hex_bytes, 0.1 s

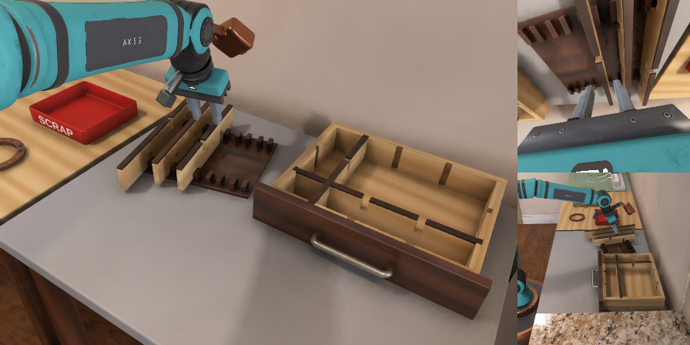R -90 483 804, 11 94 32, -95 0 33, 36. Camera 588, 2 62 79, 100 -4 0

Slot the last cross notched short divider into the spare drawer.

800800800800800800ACE
